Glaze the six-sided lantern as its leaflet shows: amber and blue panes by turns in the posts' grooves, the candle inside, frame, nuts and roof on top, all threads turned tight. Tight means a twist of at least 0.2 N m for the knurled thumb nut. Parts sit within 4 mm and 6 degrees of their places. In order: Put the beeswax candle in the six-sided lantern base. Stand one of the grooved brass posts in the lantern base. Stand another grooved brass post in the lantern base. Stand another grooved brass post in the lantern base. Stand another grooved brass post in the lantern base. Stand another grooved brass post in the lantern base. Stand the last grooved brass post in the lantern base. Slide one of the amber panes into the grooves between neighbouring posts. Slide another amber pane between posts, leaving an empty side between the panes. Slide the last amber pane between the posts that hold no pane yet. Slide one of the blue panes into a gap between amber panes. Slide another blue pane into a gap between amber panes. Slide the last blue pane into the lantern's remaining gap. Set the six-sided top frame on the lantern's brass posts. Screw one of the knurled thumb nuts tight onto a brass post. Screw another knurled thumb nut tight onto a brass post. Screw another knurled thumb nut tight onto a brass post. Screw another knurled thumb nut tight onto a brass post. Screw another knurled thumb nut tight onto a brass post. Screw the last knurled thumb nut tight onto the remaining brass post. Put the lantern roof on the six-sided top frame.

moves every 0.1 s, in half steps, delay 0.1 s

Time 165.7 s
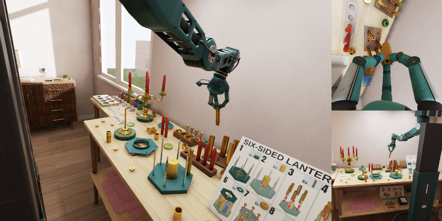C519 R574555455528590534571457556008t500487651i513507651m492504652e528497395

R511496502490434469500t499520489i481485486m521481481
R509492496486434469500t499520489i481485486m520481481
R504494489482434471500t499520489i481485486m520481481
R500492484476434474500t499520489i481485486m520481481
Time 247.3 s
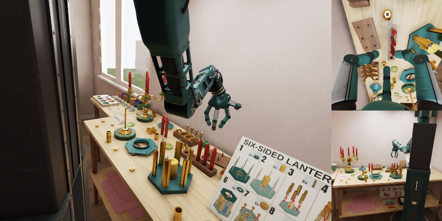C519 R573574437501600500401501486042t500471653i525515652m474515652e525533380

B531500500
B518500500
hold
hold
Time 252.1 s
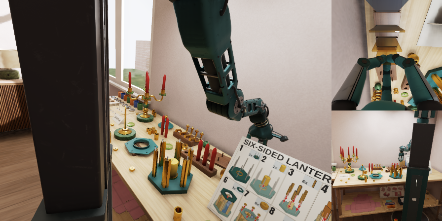C519 R615601423500600500403500477000t500494651i506503652m491505652e550529376

R500478500t500519488
R500474500
R500476498
R500476500
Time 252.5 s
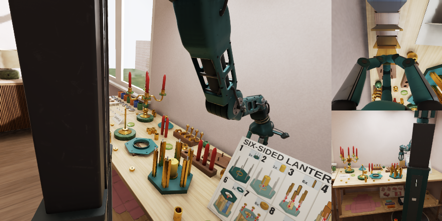C519 R615596423500600501403500477000t500494651i506503652m491505652e549530375

R500472500
R500456500
R500438500
R500418500
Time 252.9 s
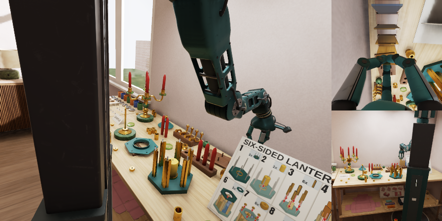C519 R615587423500600501403500477000t500494651i506503652m491505652e548530375

R500406500
R500414500
R502436500
R502466500498500502500
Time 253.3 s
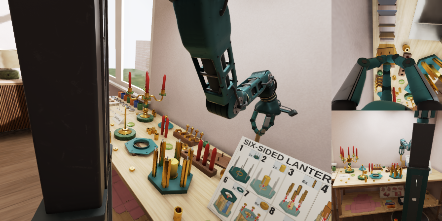C519 R615569423500600501403501477000t500494651i506503652m491505652e550529376

hold
hold
hold
R500498500 B499500500
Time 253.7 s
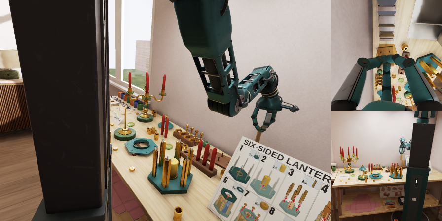C519 R615568423500600500403500477000t500494651i506503652m491505652e551528377

B492500500
B478500500
B463500500
B451500499
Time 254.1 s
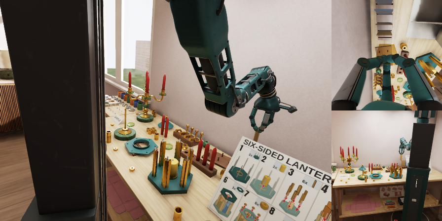C519 R609569422499600500403499477000t500494651i506503652m491505652e543528375

B444500499
B442500499
B445500500
B454500500
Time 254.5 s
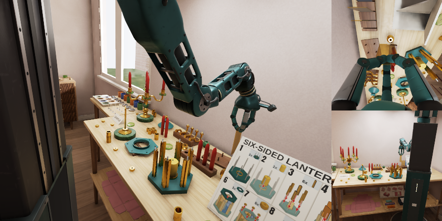C519 R583567416500600500403500477000t500494651i506503652m491505652e519528369

B466500500
B481500499
hold
hold
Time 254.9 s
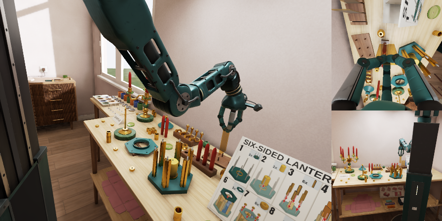C519 R573568413500600500403500478000t500494651i506503652m491505652e510528367

hold
hold
hold
hold
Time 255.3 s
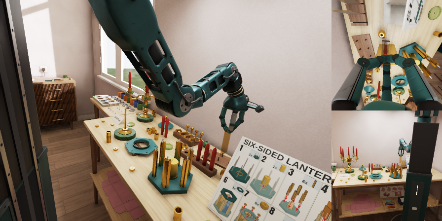C519 R575568414500600500403500478000t500494651i506503652m491505652e510528367

R498492500500514500500
R502490500500532500500
R502484502500550500500
R498480502500562500500
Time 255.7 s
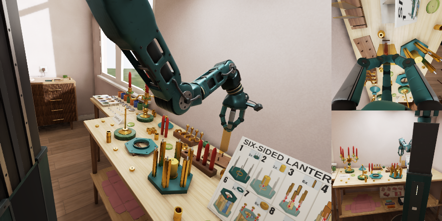C519 R575566414500600500400500499000t500494651i506503652m491505652e511526370

R494474501498570500500
R492472501498574500500
R492474503498574500500
R491476505500574500500
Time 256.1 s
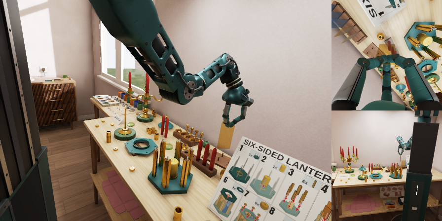C519 R573561414500600500413500550000t500494651i506503652m491505652e514519377

R491480509500574500500
R493482515502572498500
R509486533513570491500
R526492549522568482500
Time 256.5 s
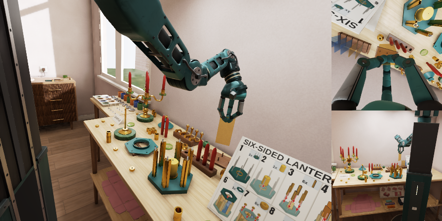C519 R573557418503600503451499587000t500494651i506503652m491505652e518509383

R529498553528566482500
R523502550533564487500
R518506544535566493500
R513506537536566497500
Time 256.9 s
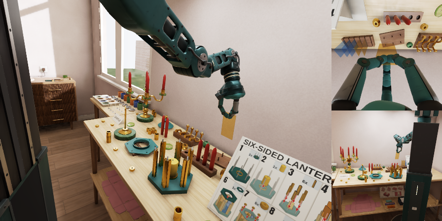C519 R578558429519596520496481598000t500494651i506503652m491505652e522501387

R507504533536566499500
R503504530534566503500
R502500526533566507500
R500498524533566509500
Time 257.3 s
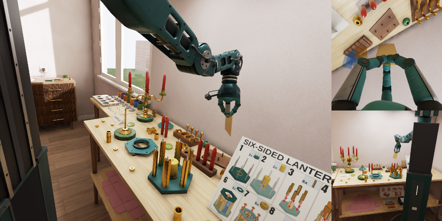C519 R579558436530590531542458581000t500494651i506503652m491505652e523501385

R494498520531566513500
R491496515529566517500
R483496510528566523500
R477494508526566526500
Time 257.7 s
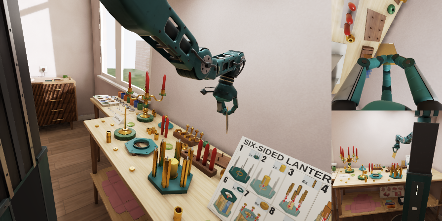C519 R577557440536587534578452540000t500494651i506503652m491505652e523505382

R470494503521564530500
R464492499519562534500
R457492490515562538500
R451492483510562541500
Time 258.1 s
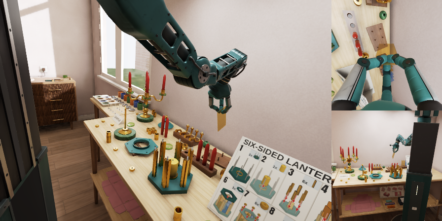C519 R570556440529591530596471493000t500494651i506503652m491505652e522511378

R442492475506562543500
R437492464502560542500
R432494450494560540500
R429498439489564537500
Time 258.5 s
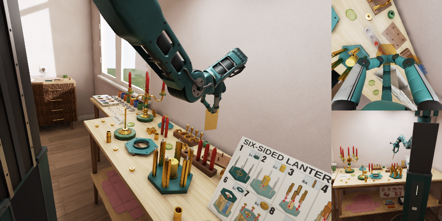C519 R556554432513597521587500450000t500494651i506503652m491505652e517521371

R432502431483566533500
R435506426477566526500
R442508432476568518500
R447508443477568512500
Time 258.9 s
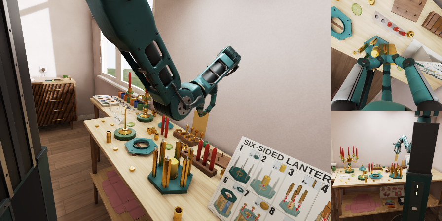C519 R542555417500600505553504415000t500494651i506503652m491505652e507532363

R451506461485566507500
R450502473494560503500
R425500469498536500500
R397502458
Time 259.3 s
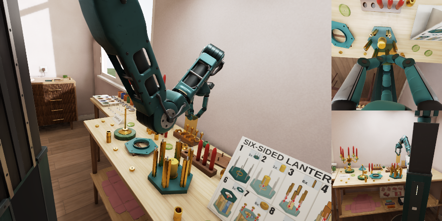C519 R530556409498600499515499401000t500494651i506503652m491505652e496539356

R384506449498502500500
R392514450
R429528465
R465540485
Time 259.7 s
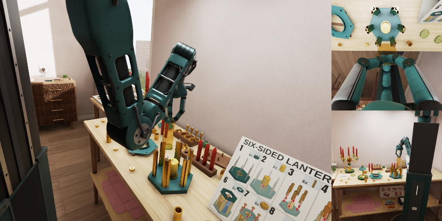C519 R508559400498600498514498401000t500494651i506503652m491505652e481545345

R490530495
R500512500
hold
hold
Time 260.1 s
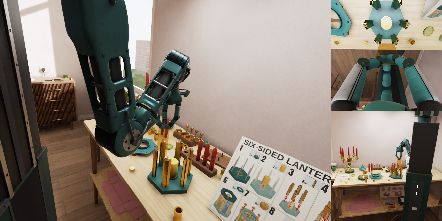C519 R507563399498600498514498401000t500494651i506503652m491505652e479546342

R498508500500498500500
R498518502
R498524502500498500500
R500522502
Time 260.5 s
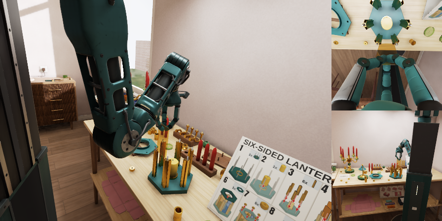C519 R507566399498600497515498401000t500494651i506503652m491505652e477546341

R500514500
hold
hold
hold
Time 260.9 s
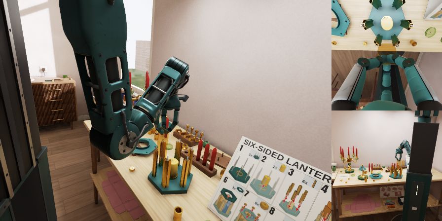C519 R507568399498600498515498401000t500494651i506503652m491505652e477546340

R500524500
R500550500
R500564500
R500566500
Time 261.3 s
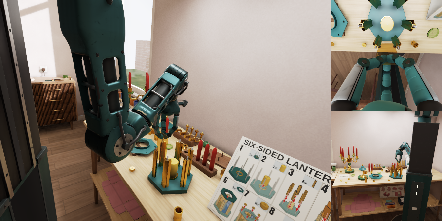C519 R507577400498600497515498401000t500494651i506503652m491505652e474547336

R500568500
R500568500
R500564500
R500558500
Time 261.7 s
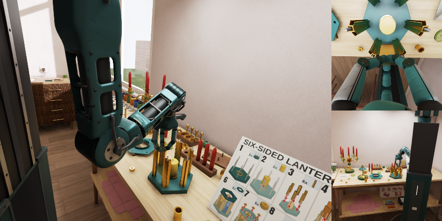C519 R507591400497600497515498401000t500494651i506503652m491505652e471547333

R500542500
R500526500
R500512500
hold
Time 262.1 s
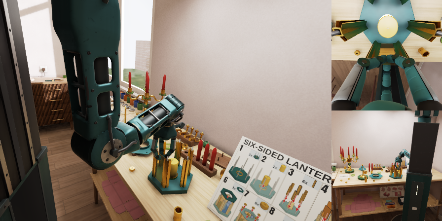C519 R507598400498600498515498401000t500494651i506503652m491505652e470547332

hold
Rt500516490i479488483m523487483
Rt500505496i491495493m511493492
Rt500491500i506504499m497502499
Rt500487501i512507501m492505500
Rt500486502i513507502m491505501
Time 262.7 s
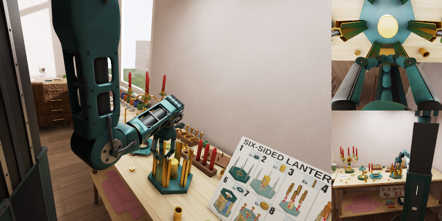C519 R507598400498600498515498401010t500486651i510506651m488507651e470547332

Rt500492501
Rt500498501i503502501m498501501
Rt500501500
Rt500501500
